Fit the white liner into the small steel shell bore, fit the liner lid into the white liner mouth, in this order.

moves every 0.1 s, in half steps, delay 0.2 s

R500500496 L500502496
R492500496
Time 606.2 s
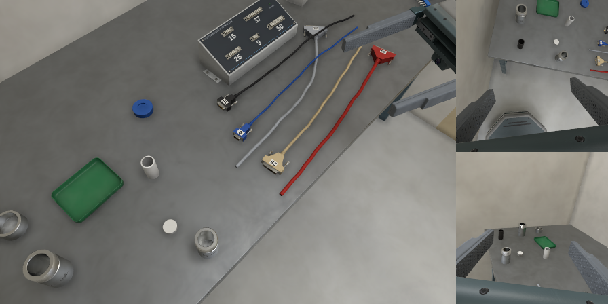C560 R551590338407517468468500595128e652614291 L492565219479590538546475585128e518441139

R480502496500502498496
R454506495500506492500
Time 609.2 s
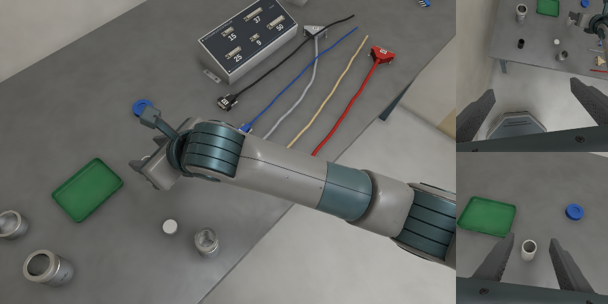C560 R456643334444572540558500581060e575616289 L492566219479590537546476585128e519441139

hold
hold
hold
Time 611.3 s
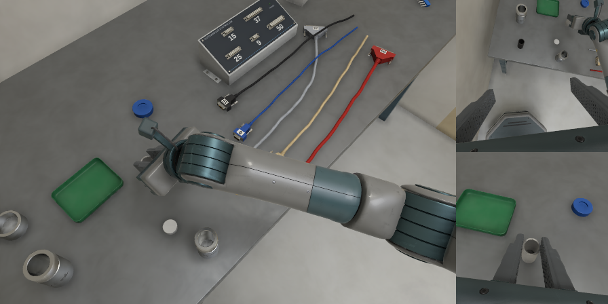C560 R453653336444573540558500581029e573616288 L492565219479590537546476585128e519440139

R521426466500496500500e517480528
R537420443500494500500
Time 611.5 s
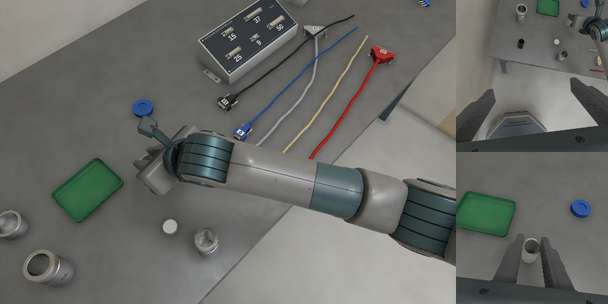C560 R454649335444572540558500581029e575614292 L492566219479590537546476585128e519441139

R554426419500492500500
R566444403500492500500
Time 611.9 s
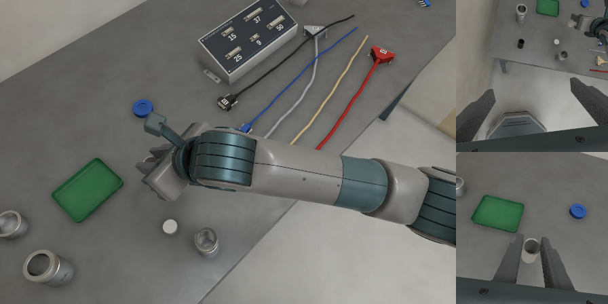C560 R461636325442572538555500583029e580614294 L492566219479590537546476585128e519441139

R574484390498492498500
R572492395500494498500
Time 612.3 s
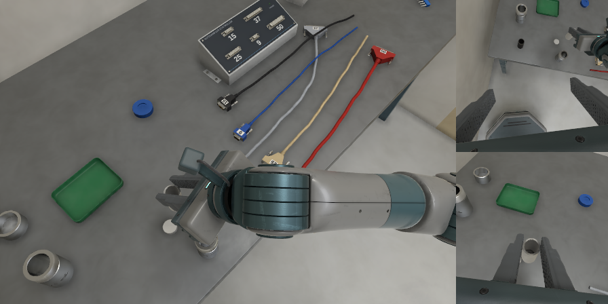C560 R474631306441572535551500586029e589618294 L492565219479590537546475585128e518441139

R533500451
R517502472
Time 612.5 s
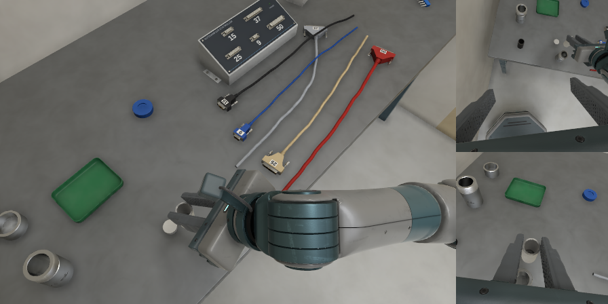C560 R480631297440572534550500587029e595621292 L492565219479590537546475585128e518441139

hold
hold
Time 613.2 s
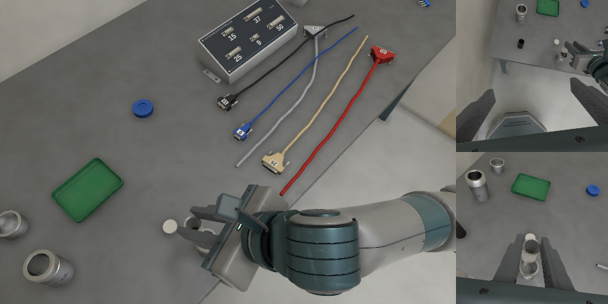C560 R482631294440572534550500587029e595622291 L492565219479590537546476585128e518441139

R522518494
R514522494
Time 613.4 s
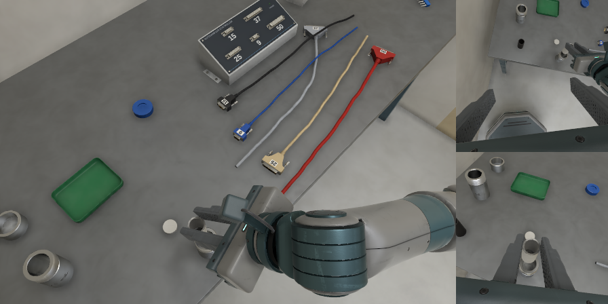C560 R485631294440572534550500587029e597622291 L492566219479590537546476585128e518441139

R506520496e510496506
R502518498e506490512
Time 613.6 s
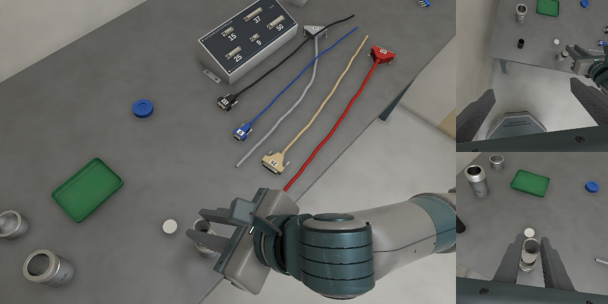C560 R487633293440572534550500587029e600623291 L492565219479590537546476585128e518441139

R500516498e504486516
R502514498e504488516
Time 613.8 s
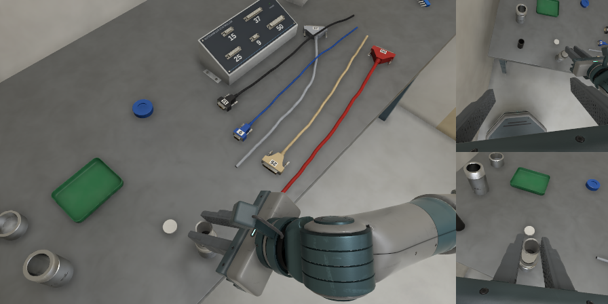C560 R487634293440572534550500587029e601623291 L492565219479590537546476585128e518441139

R502512498e502488514
hold
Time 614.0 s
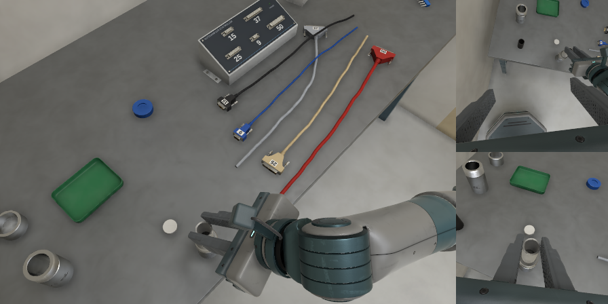C560 R487636293440572534550500587029e601622292 L492566219479590537546476585128e518441139

hold
hold
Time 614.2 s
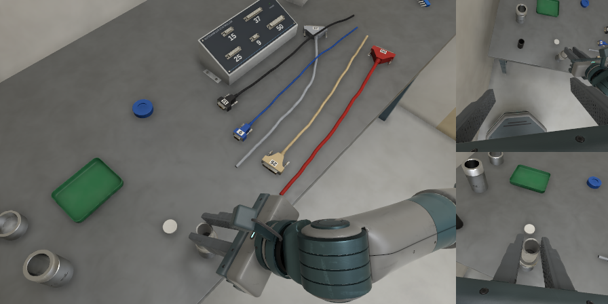C560 R487637293440572534550500587029e602621293 L492566219479590537546476585128e518441139

R500510498e500488512
R500520498e504478522
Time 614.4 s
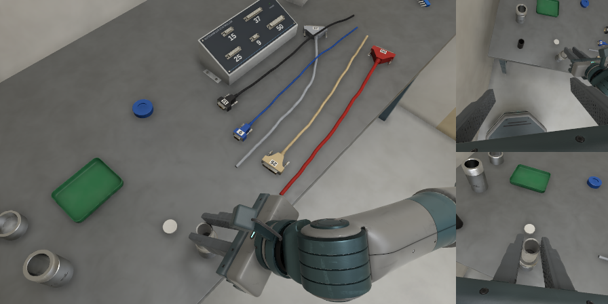C560 R487637293440572534550500587029e602621294 L492565219479590537546476585128e518441139

R500532498e507464536
R500538496e507452546
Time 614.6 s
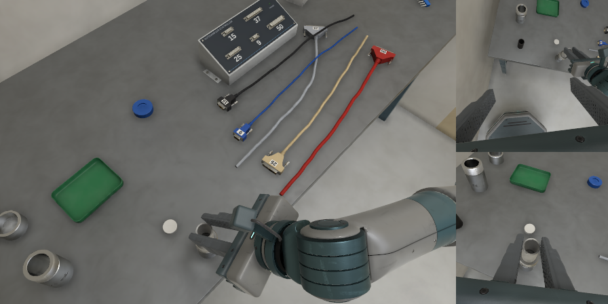C560 R487638293440572534550500587029e602621294 L492565219479590537546476585128e518441139

R500538496e503444552
R502534496e499444548
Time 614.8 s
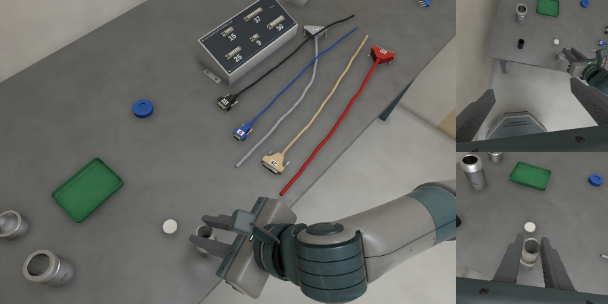C560 R487642293440572535550500587029e603616299 L492565219479590537546476585128e518441139

R502526498e495450540
R502518498498498500510e495458532
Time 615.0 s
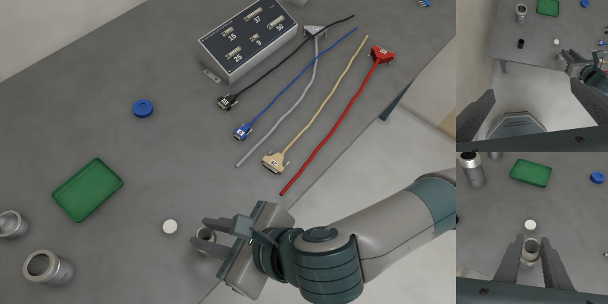C560 R487645293440572535550500587029e604611303 L492566219479590537546476585128e518441139

R502510498500498498509e496472520
Re496486510
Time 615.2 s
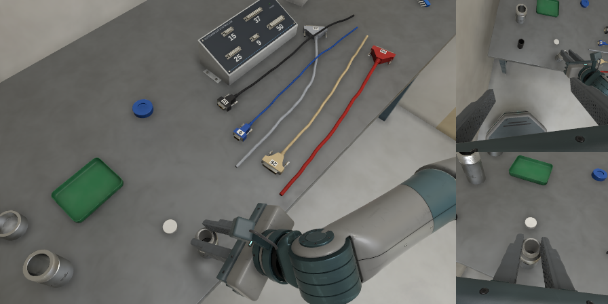C560 R487647293440572534550500587039e603607306 L492565219479590537546476585128e518441139

R500502496500500500500
hold
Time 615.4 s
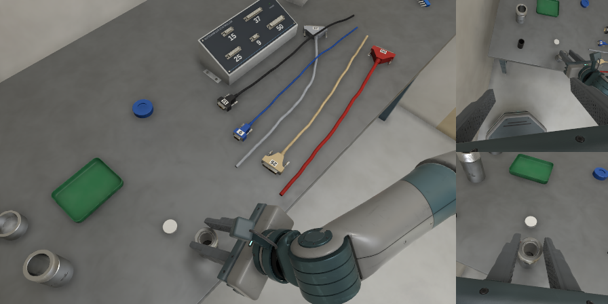C560 R487647293440572534549500587038e603606307 L492565219479590537546476585128e518441139

hold
hold
R500490498
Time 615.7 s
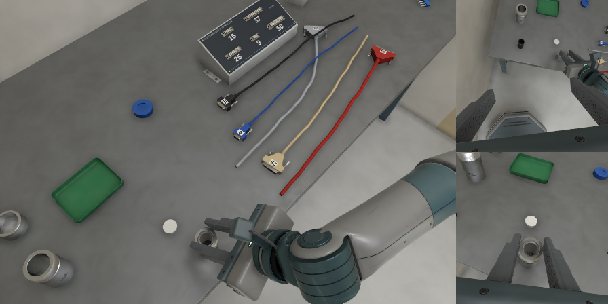C560 R487647293440572534549500587038e603606307 L492565219479590537546476585128e518441139

R496482500500500498505
R484474508498498498500
R466480515496498494515
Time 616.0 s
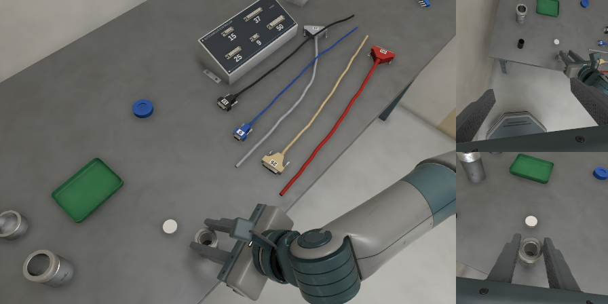C560 R487647293440572534549500587038e603606307 L492565219479590537546476585128e518441139

R445502525496496492500
R431528531494496488504
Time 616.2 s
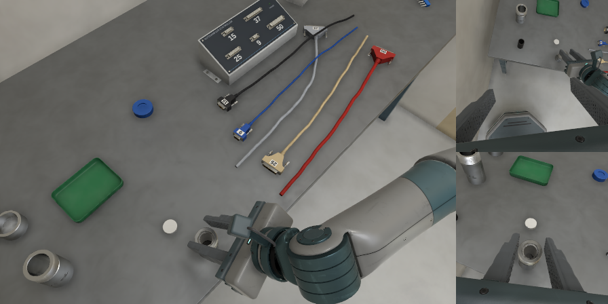C560 R485644294440573533549500587055e600604308 L492565219479590537546476585128e518441139

R435550531494496488500
R443556525494496490500e446494493
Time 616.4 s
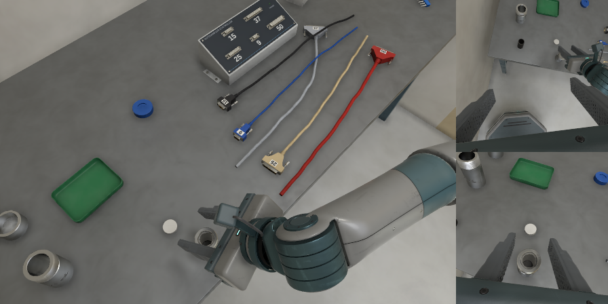C560 R480645296442575531548500588061e595603308 L492565219479590537546476585128e518441139

R464548517496496494500e464496493
R480534510498498496500
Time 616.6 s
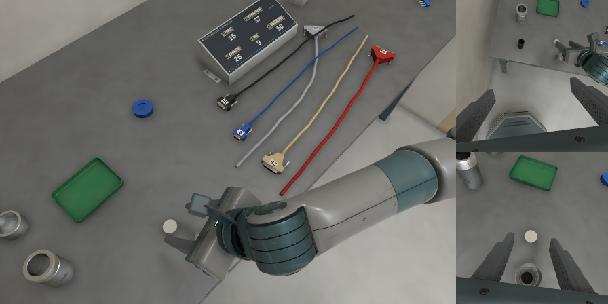C560 R474649299445578529547500588060e590603307 L492566219479590537546476585128e519441139

R494520502
hold
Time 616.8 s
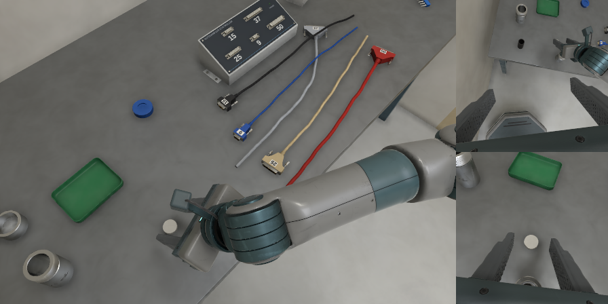C560 R471653301446580528546500589060e588603307 L492566219479590537546476585128e519441139

hold
hold
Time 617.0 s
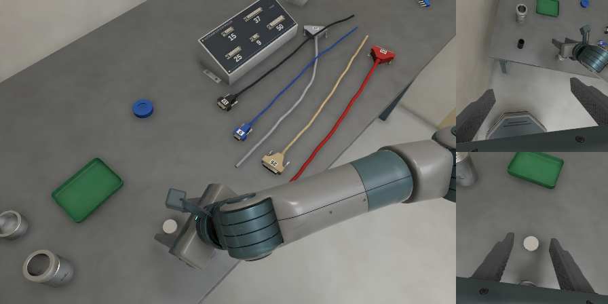C560 R470655301447580527546500589060e588603306 L492565219479590537546476585128e519440139

R494508502
R490518504500500500493
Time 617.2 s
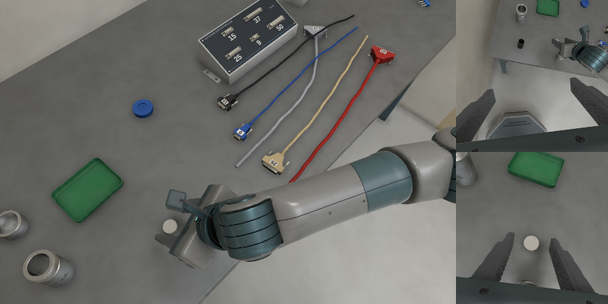C560 R470655301447580527546500589060e588603306 L492565219479590537546476585128e519440139

R484530506
R484538508500500500487
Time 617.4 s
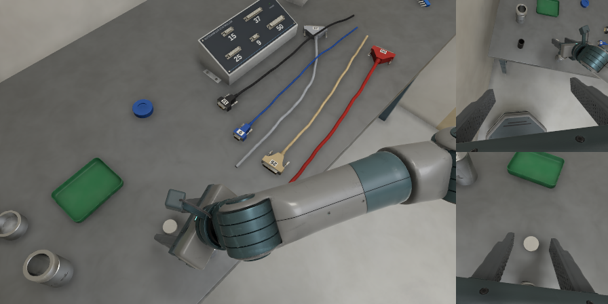C560 R469657302447580527546500589059e587604305 L492565219479590537546476585128e519440139

R486536506
R492528504
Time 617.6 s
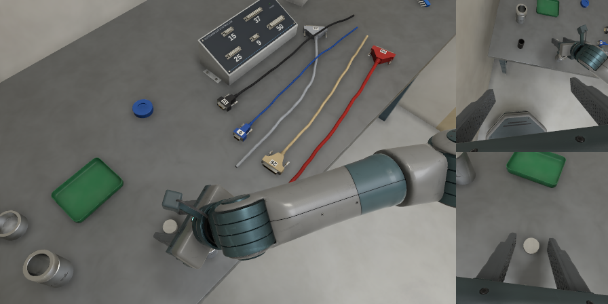C560 R468659302447580527546500589046e586604305 L492565219479590537546476585128e519440139

R496516500
hold
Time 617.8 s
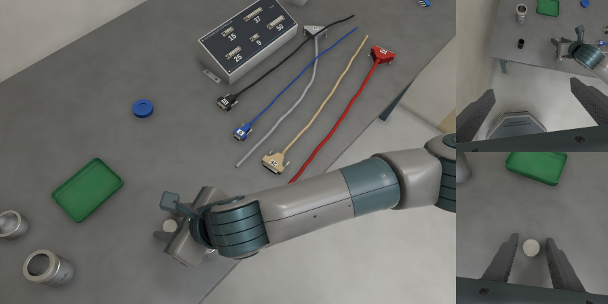C560 R466662303447580527546500589046e585605304 L492565219479590537546476585128e519440139

hold
hold
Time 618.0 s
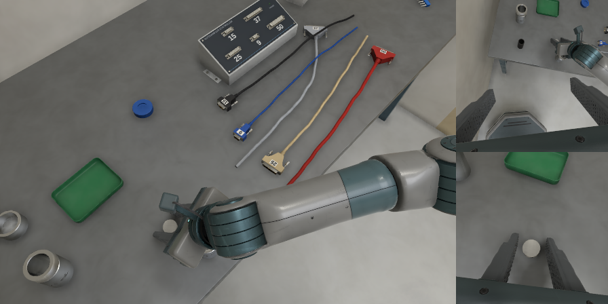C560 R466663303447580527546500589046e585606303 L492565219479590537546476585128e519440139

R502500498502500500460
R502500498502500500460
R502500498500500500460
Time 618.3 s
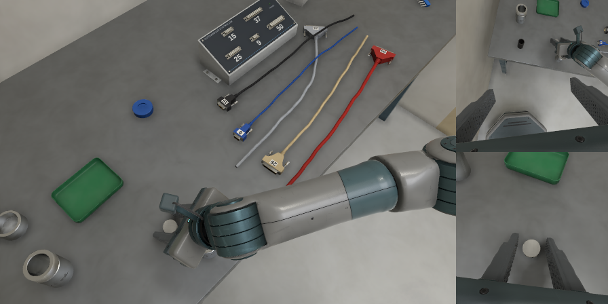C560 R466663303447580527546500589046e585606303 L492565219479590537546476585128e519440139

hold
R500500498500500500460
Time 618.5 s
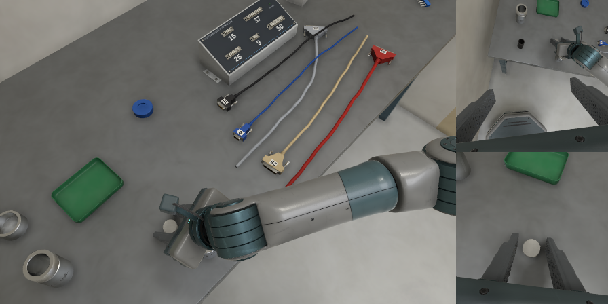C560 R466663303447580528546500589045e585606303 L492565219479590537546476585128e519440139

R500500498500500500490
R500498498500500500490
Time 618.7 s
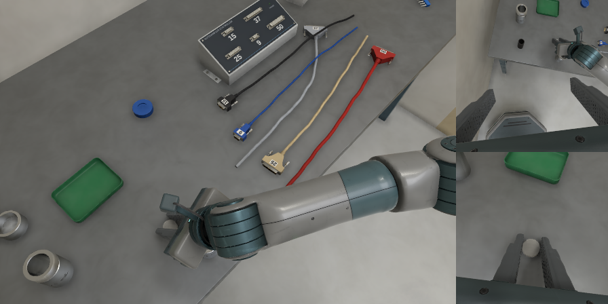C560 R466663303447580527546500589029e585606303 L492565219479590537546476585128e519440139

R500490498500500500490
R502476498
R504454496
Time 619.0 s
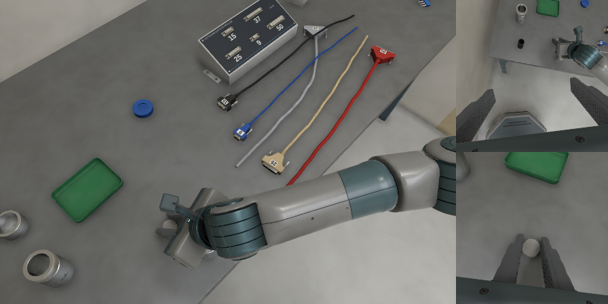C560 R466663303447580527546500589029e585606303 L492565219479590537546476585128e519440139

R510434492502502500500
R522416484
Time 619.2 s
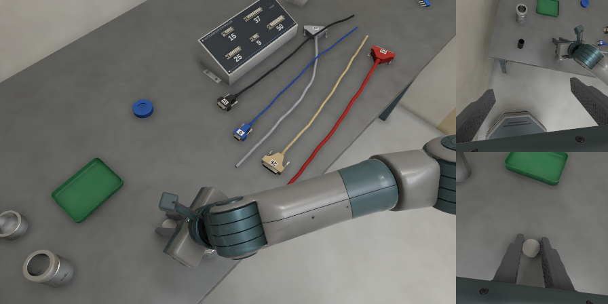C560 R466661303447580527546500589029e585605304 L492566219479590537546476585128e519440139

R537410475502504500500
R551426467500506500500
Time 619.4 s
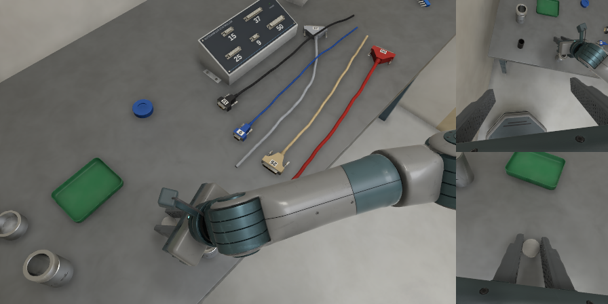C560 R467656303447580528546500589029e585604305 L492566219479590537546476585128e519440139

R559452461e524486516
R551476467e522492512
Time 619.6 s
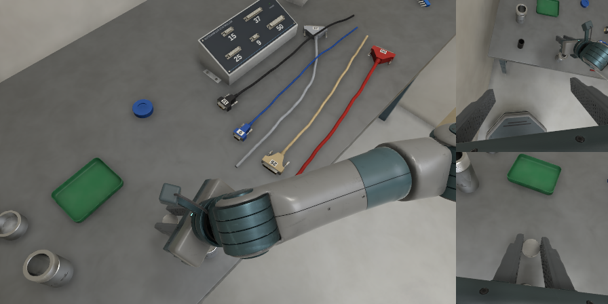C560 R470648301447580529547500588029e587602307 L492566219479590537546476585128e519440139

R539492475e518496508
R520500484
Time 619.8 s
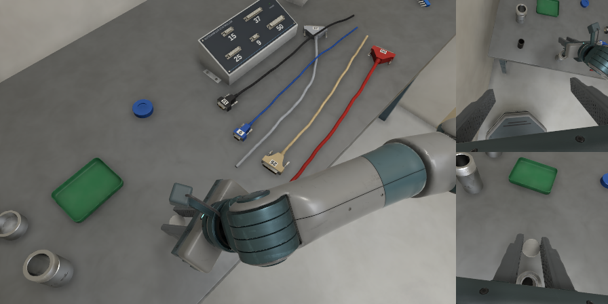C560 R476642297447580530549500587029e590600309 L492565219479590537546476585128e518441139

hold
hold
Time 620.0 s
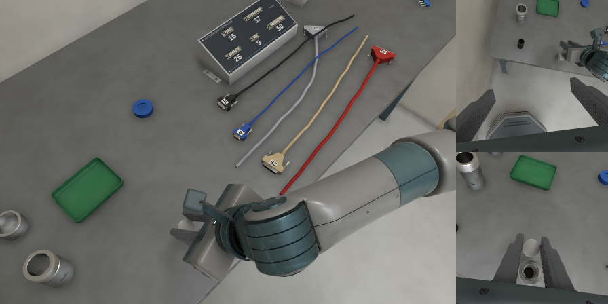C560 R479642296447580530549500587029e591600309 L492565219479590537546476585128e518441139

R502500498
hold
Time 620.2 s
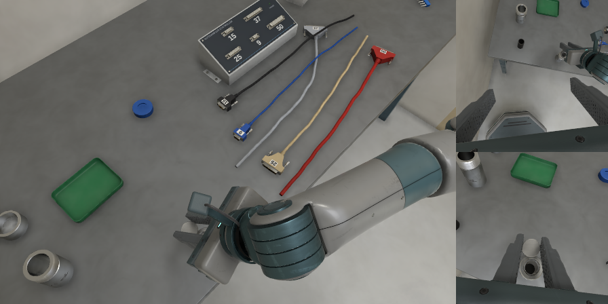C560 R480642295448580529549500587029e592600309 L492565219479590537546476585128e518441139

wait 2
R508500494498502496500
R516502492496502492500
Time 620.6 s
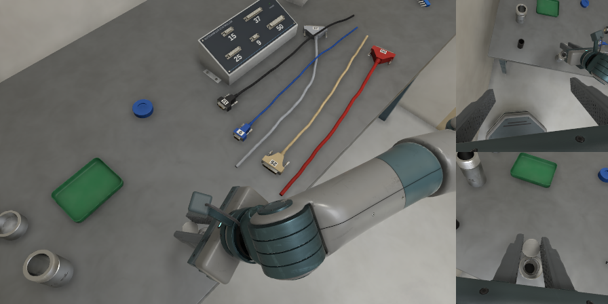C560 R480642295448580529549500587029e592600309 L492565219479590537546476585128e518441139

R522502490492500486500
R526506489490500480500
